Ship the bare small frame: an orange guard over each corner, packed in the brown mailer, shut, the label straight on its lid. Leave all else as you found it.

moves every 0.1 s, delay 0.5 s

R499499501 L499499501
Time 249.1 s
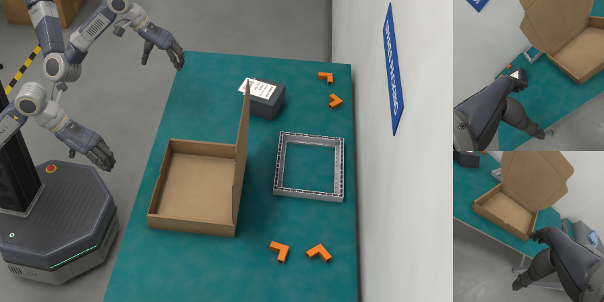C547 R407772498500600500598500478096t515488623i521606624m504606625r487607622l472604602e326773486 L448764592500600500402500522096t515512623i521394624m504394625r487393622l472396602e369766589

hold
L500499502
L502497504499500499500
L504495506499500498500e507503506
L506494508499500497500e510505510
L508493509499501496500e511505510
L509492511498501496500e513505512
L509491512498501496500e515506515
L509491513499502495500e516506517
L509490515499502495500e516507519
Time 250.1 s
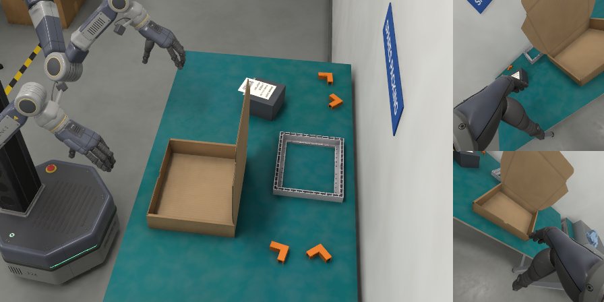C547 R407772498500600500598500478096t515488623i521606624m504606625r487607622l472604602e326773486 L449763593501600500402501522096t515512623i521394624m504394625r487393622l472396602e371766590

L509490516499502495500e517507523
L509491517500503495500e517508526
L507493518500504495500e516509528
L505495519500505495500e515510531
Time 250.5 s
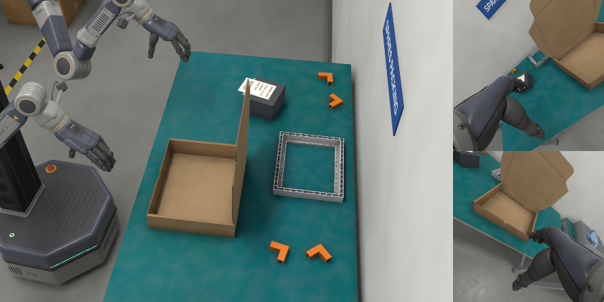C547 R407772498500600500598500478096t515488623i521606624m504606625r487607622l472604602e326773486 L454760597507600497403508523096t515512623i521394624m504394625r487393622l472396602e376768596

L503497519501506496500e513509534
L501500519502506498500e511509536
L499502520502506498500e509509537
L497506521502507499500e506510539
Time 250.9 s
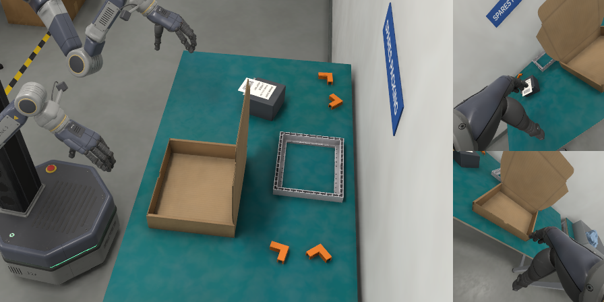C547 R407772498500600500598500478096t515488623i521606624m504606625r487607622l472604602e326773486 L459756603515599497405515527096t515512623i521394624m504394625r487393622l472396602e384771605

L496508524503507500500e503509540
L495509527504507500500e500508540
L494510529505507499500e496508540
L492512531505507499500e493507539
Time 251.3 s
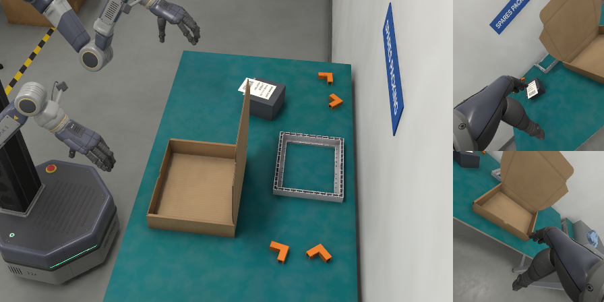C547 R407772498500600500598500478096t515488623i521606624m504606625r487607622l472604602e326773486 L461755611520598497409520535096t515512623i521394624m504394625r487393622l472396602e390775620

L490513532505507500500e490507538
L488514532505507501500e487506537
L486515531504507501500e483505535
L483515528503507502500e481506532
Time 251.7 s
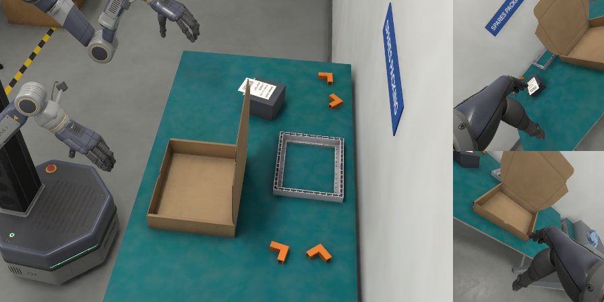C547 R407772498500600500598500478096t515488623i521606624m504606625r487607622l472604602e326773486 L459758621521598500413519546096t515512623i521394624m504394625r487393622l472396602e391780638

L481516526503507503500e479505530
L479517523502507503500e476505527
L477517520500507503500e474506524
L476516518499507503500e474505521
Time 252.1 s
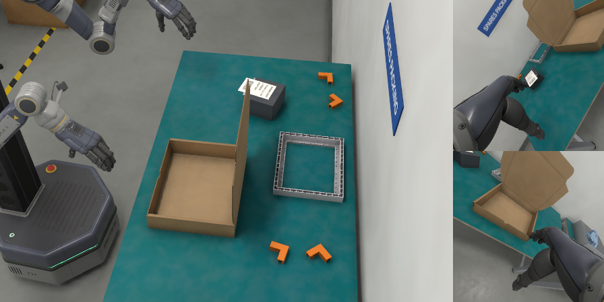C547 R407772498500600500598500478096t515488623i521606624m504606625r487607622l472604602e326773486 L455765637522597506420514558096t515512623i521394624m504394625r487393622l472396602e385784659

L476514515498507503500e474504517
L476513512497507502500e473504514
L475512509496506502500e473504511
L476510507495506502500e475504508
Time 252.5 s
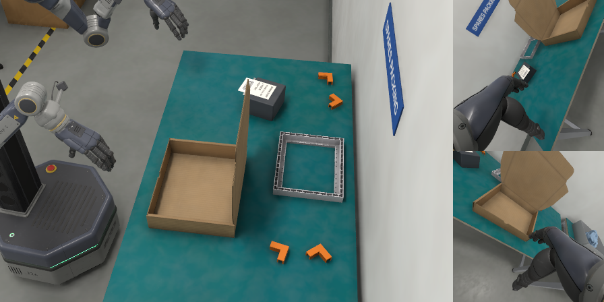C547 R407772498500600500598500478096t515488623i521606624m504606625r487607622l472604602e326773486 L448772647519598508425509566096t515512623i521394624m504394625r487393622l472396602e377785669

L477508505495506501500e476503506
L478507503495505501500e477503504
L479505501494504501500e479502503
L481504499494504500500e480502501
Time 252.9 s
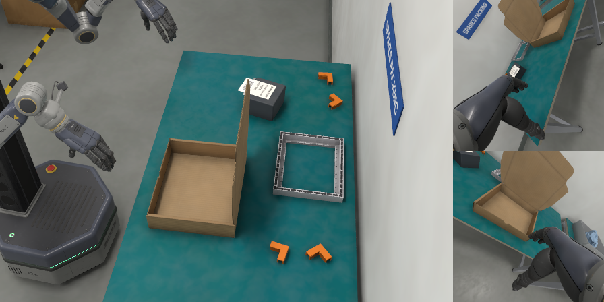C547 R407772498500600500598500478096t515488623i521606624m504606625r487607622l472604602e326773486 L437778653516599503433509574096t515512623i521394624m504394625r487393622l472396602e365788677

L483503498494504500500e482502499
L484501498494504499500e484502499
L485500498495503499500e486502498
L487500498495503499500e488501498
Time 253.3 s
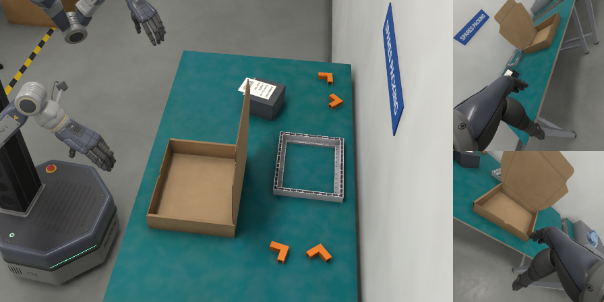C547 R407772498500600500598500478096t515488623i521606624m504606625r487607622l472604602e326773486 L427783655515599494439513578096t515512623i521394624m504394625r487393622l472396602e353790679

L490499498495503499500e490501498
L492499498496502499500e492501498
L493499498497501499500e493500498
L494498499498501499500e494500498
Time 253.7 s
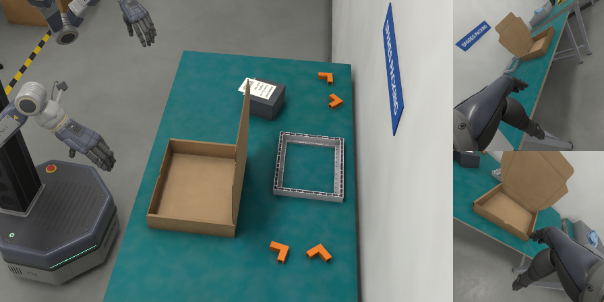C547 R407772498500600500598500478096t515488623i521606624m504606625r487607622l472604602e326773486 L419784654515598484444521580096t515512623i521394624m504394625r487393622l472396602e345791679

L495499499498501499500e496500499
hold
L498499500
hold
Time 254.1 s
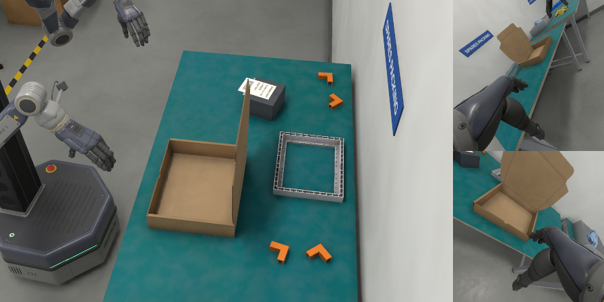C547 R407772498500600500598500478096t515488623i521606624m504606625r487607622l472604602e326773486 L415784652516596476448529581096t515512623i521394624m504394625r487393622l472396602e339792677

hold
hold
hold
hold
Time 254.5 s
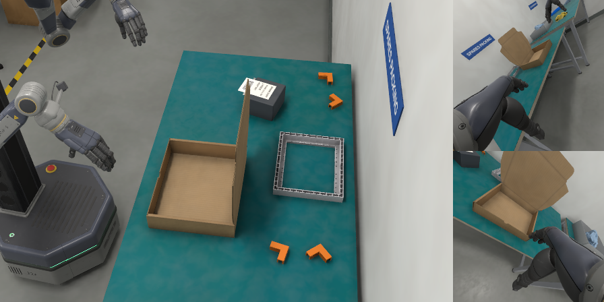C547 R407772498500600500598500478096t515488623i521606624m504606625r487607622l472604602e326773486 L413783652517595474449531580096t515512623i521394624m504394625r487393622l472396602e338792677

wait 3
Li501500500r500505501
Lm501500500r500528499l501515506
Li502500500m502500500r501560478l505546502
Lr502559452l507564478
Lr503536447l506548454
Lr502509466l503521458
Ll500500478
Lr500499497l501500495
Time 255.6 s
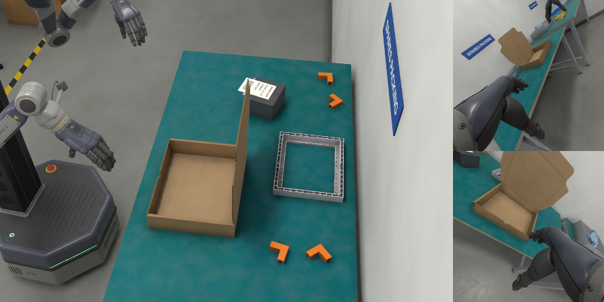C547 R407772498500600500598500478096t515488623i521606624m504606625r487607622l472604602e326773486 L413783652517595474449531580096t515512623i522395624m504394625r487402623l472398604e338792677

Ll501500498
Ri501500500r500495501 Lr500500499l501500498
Rm501500500r500472499l501485506 Ll500499497
Ri502500500m502500500r501440477l505454502 Ll500500499
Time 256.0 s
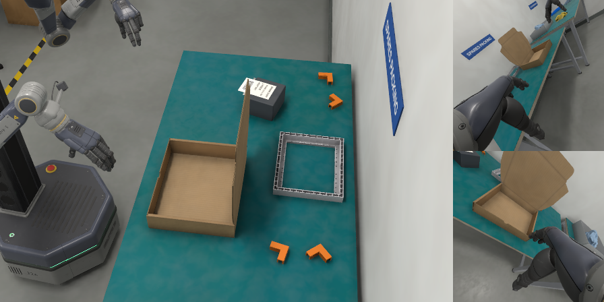C547 R407772498500600500598500478096t515488623i521606624m504606625r487607622l472604602e326773486 L413783652517595474449531580096t515512623i523394624m506394625r490460570l478463567e338792677

Rm502500500r502441452l507436478 Ll500500499
Rr505465447l506452454
Rr503491467l504480458
Rr500499491l501499479
Rr500500498l500502494
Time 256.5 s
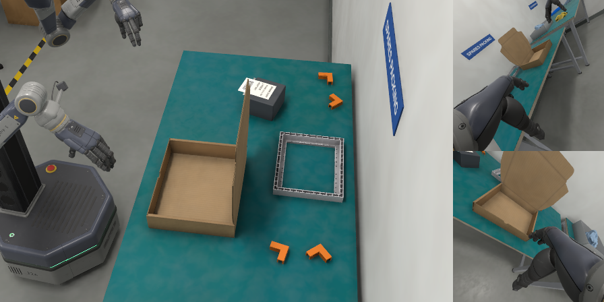C547 R407772498500600500598500478096t515488623i522605624m504606625r487598623l472602604e326773486 L413783652517595474449531580096t515512623i523394624m506394625r490460566l479461561e338792677

Rr499501498l501501496
R498499497500503500500e498497497
R495499490501508501500r500500498e494491492
R491498481502515502500e490485487
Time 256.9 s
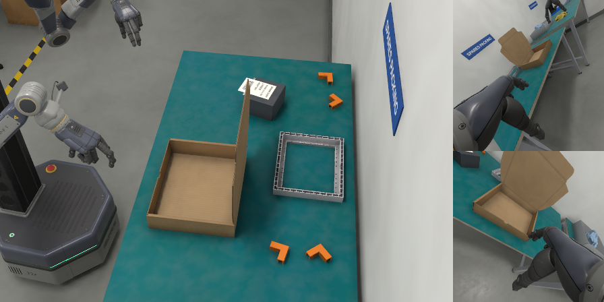C547 R407772498500600500598500478096t515488623i523606624m506606625r491540569l478538564e326773486 L413783652517595474449531580096t515512623i523394624m506394625r490460566l478461560e338792677

R487497473502521503500e485478483
R483497466501527503500e480472480
R478498460501532502500e475467480
R473498456500534501500e471465483
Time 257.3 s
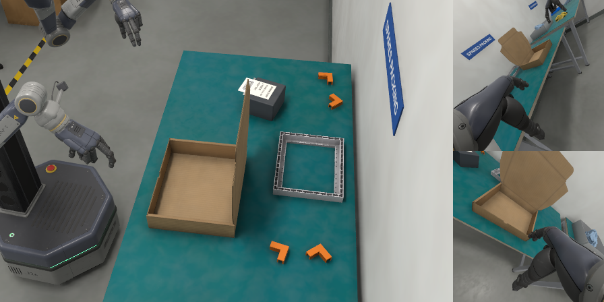C547 R407772498500600500597500476096t515488623i523606624m506606625r490540567l479539560e326772486 L413783652517595474449531580096t515512623i523394624m506394625r490460566l478461560e338792677

R468497455499535501500e469462486
R465497456498535500500e470462490
R465497460497533499500e472465494
R468496466497528499500e477470497 L499500501
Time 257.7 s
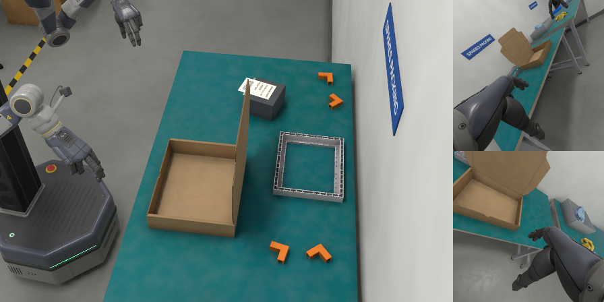C547 R402772486496600504585505448096t515488623i523606624m506606625r490540566l479539559e319763479 L413783652517595474449531580096t515512623i523394624m506394625r490460566l478461560e338792677

R474496475497521499500e483477499
R482497485497514499500e489485500
R491498493e495492500
hold
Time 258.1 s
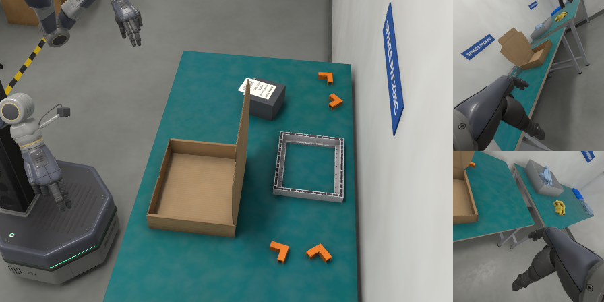C547 R386771464498600504540504409096t515488623i523606624m506606625r490540566l479539559e302743472 L413783652517595474449531580096t515512623i523394624m506394625r490460566l478461560e338792677

R499500501500500500500
hold
R499499501
hold
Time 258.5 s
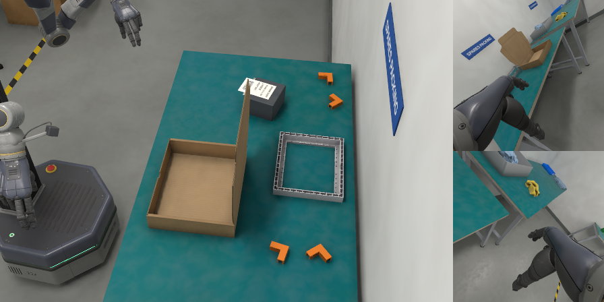C547 R377770455500600500514500401096t515488623i523606624m506606625r490540566l479539559e296737472 L413783652517595474449531580096t515512623i523394624m506394625r490460566l478461560e337792677

hold
R499498501
hold
hold
hold
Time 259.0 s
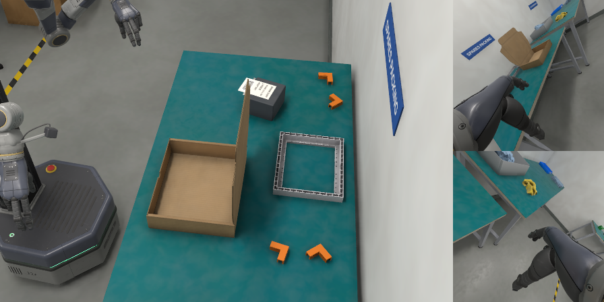C547 R376770454500600500513500401096t515488623i523606624m506606625r490540566l479539559e296736472 L413783652517595474449531580096t515512623i523394624m506394625r490460566l478461560e338792677

B501498502
B502493506
B505487512
R499501499 B508480517
B510473523
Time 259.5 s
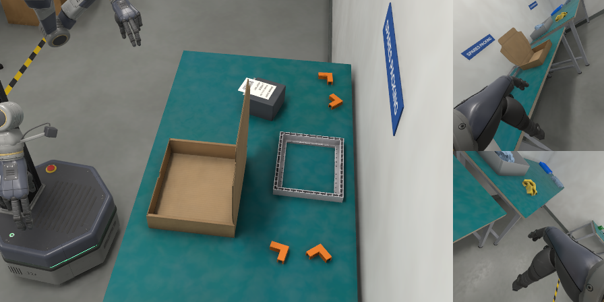C547 R376769454500600500513500401096t515488623i523606624m506606625r490540566l479539559e296736472 L413783652517595474449531580096t515512623i523394624m506394625r490460566l478461560e338792677

B512467529
B515462534
L499499499 B517457538
B519452542
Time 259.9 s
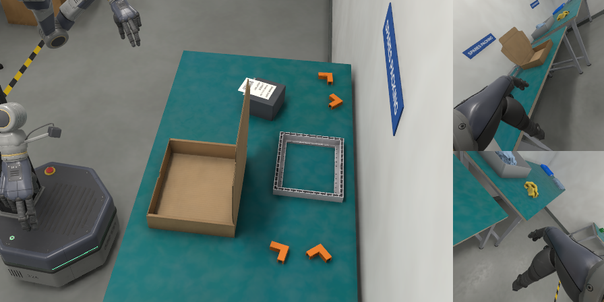C547 R382769452500600500516500401096t515488623i523606624m506606625r490540566l479539559e301736466 L412783650517595474447531579096t515512623i523394624m506394625r490460566l478461560e336792672

B521448546
B523444549
B524441552
B525439554
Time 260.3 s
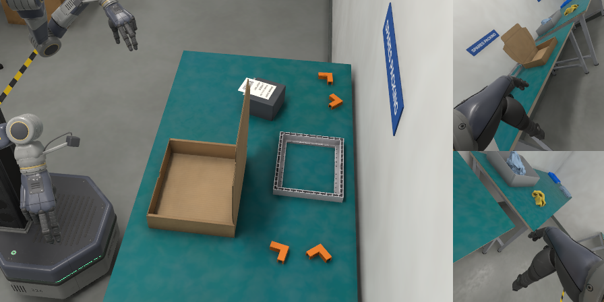C547 R396769443500600500525500403096t515488623i523606624m506606625r490540566l479539559e312736453 L409783644520595476440531574096t515512623i523394624m506394625r490460566l478461560e332792661

B526438556
B527436557
B527435558
B526436558
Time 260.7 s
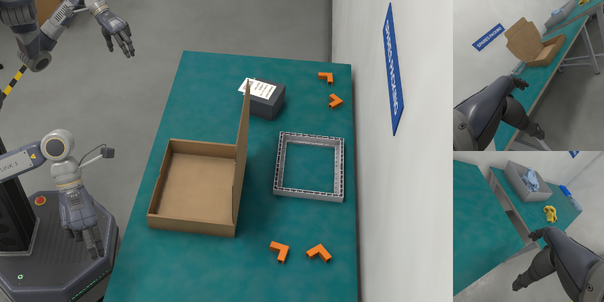C547 R423769432500600500539500408096t515488623i523606624m506606625r490540566l479539559e337736431 L406783632523595479430531564096t515512623i523394624m506394625r490460566l478461560e328792639

B526437557
B526438555
B525440553
B523443551
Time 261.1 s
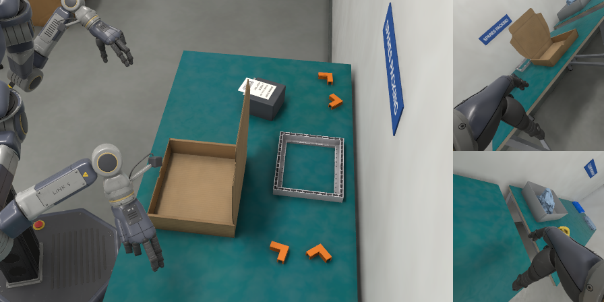C547 R462769423500600500556500417096t515488623i523606624m506606625r490540566l479539559e382736403 L406783617527595484418531549096t515512623i523394624m506394625r490460566l478461560e327792605

B522446548
B520450544
B518454540
B516459536
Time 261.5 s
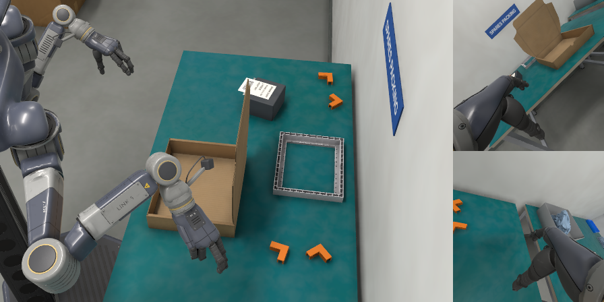C547 R492769422500600500568500427096t515488623i523606624m506606625r490540566l479539559e411736392 L407783605529595489412531536096t515512623i523394624m506394625r490460566l478461560e330792585

B514465531
B511471526
B508477521
B506483515
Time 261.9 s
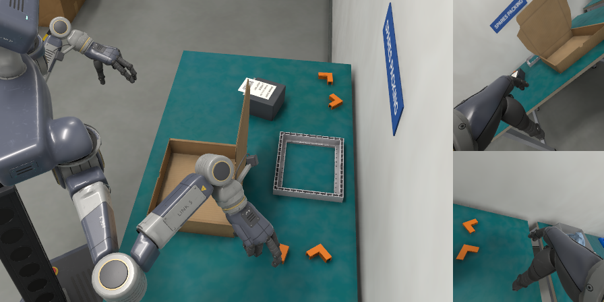C547 R521769426500600500578500438096t515488623i523606624m506606625r490540566l479539559e447736384 L410783593530595493408531523096t515512623i523394624m506394625r490460566l478461560e337792562

B504489509
hold
hold
hold
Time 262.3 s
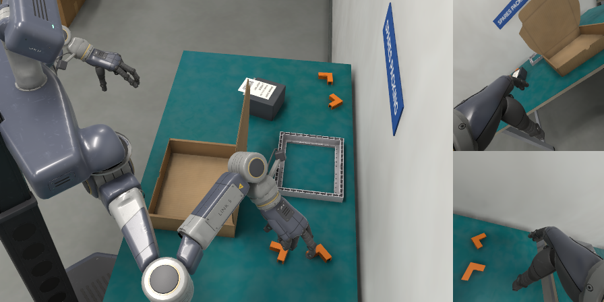C547 R540769430500600500584500446096t515488623i523606624m506606625r490540566l479539559e474736381 L413783586530595496406531513096t515512623i523394624m506394625r490460566l478461560e345792545

hold
hold
hold
R505513507500505500500t500508501i501489501m500492500
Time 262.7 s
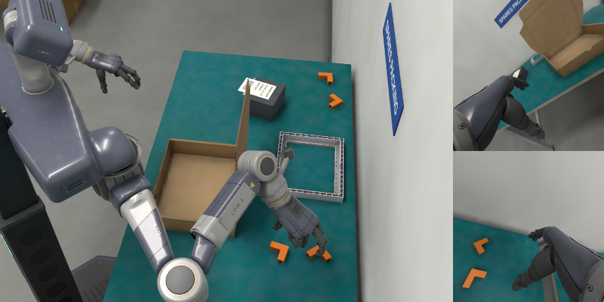C547 R543769431500600500585500447096t515488623i523606624m506606625r490540566l479539559e478736381 L413783585531595496406531512096t515512623i523394624m506394625r490460566l478461560e346792543

R510527514500509500500t500512501i501485501m500488500
R513535519500512500500t500512501i500486501m500488500
R515538521500514500500t500512500i500489500m500488500e525516526
R515540521500514500500t500513500i500488500m500488500e524516529
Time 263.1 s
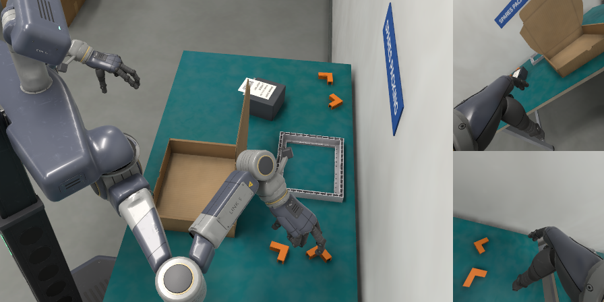C547 R542769431500600500585500447096t515488623i523606624m506606625r490540566l479539559e477736381 L413783585531595496406531512096t515512623i523394624m506394625r490460566l478461560e346792543

R515539521500514499500t500513500i500490500m500488500e521518531
R514537520500513499500t500512500i500489500m500488500e519518533
R513535518500512500500t500511500i500489500m500488500e516516531
R511530515500510500500t500510500i500494500m500489500
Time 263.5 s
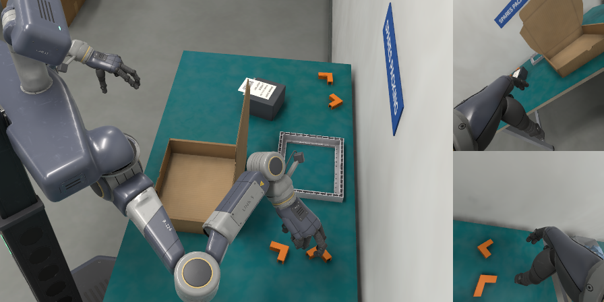C547 R547782438500600500576501435077t515500624i524590626m506594625r490540566l479539559e484741387 L413783585531595496406531512096t515512623i523394624m506394625r490460566l478461560e346792543

R509523512500508499500t500507500i500495500m500495500
R505512507500505499500t500502500m500496500
Rt500499500m500499500
Rt500504499i500496499m500496499r500500499l500500499
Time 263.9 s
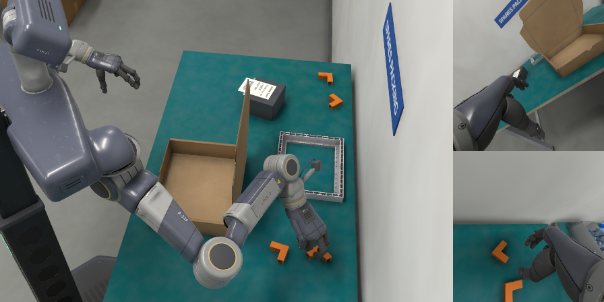C547 R555799447499600500561501421048t515515624i524577626m506579625r490540566l479539559e494749401 L413783585531595496406531512096t515512623i523394624m506394625r490460566l478461560e346792543

Rt500502500i500500499m500499500r499500500l500499500
R499501499r500500501
R498509498i500502500r500500501l500500501
R496518497
